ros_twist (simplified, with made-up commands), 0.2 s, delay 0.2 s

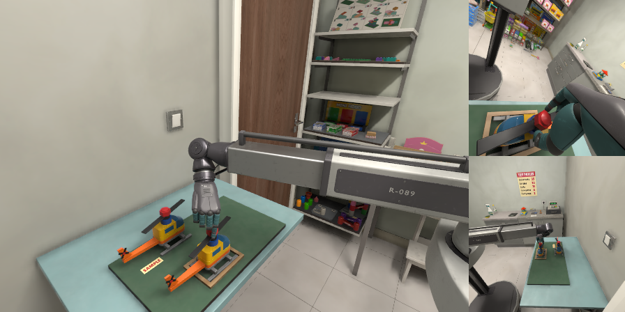R 675 125 151, 1 1 -100, -65 76 0, 22, tips 15 19 122, 15 76 123, 6 36 87, -8 31 78, -18 32 70. Base. Camera 351 610 613, 43 -82 -37, -88 -47 2

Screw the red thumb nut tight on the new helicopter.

twist: {linear: {x: 0.002, y: 0.000, z: 0.000}, angular: {x: -0.01, y: 0.02, z: -0.02}}
gripper: {position: 0.016}
thumb: {thumb_x: -0.001, thumb_y: 0.020, thumb_z: 0.000}
index: {index_x: 0.000, index_y: -0.032, index_z: 0.000}
middle: {middle_x: 0.000, middle_y: 0.000, middle_z: 0.000}
ring: {ring_x: 0.000, ring_y: 0.000, ring_z: 0.000}
little: {little_x: 0.000, little_y: 0.000, little_z: 0.000}
cmd_vel: {linear: {x: 0.000, y: 0.000}, angular: {z: 0.00}}
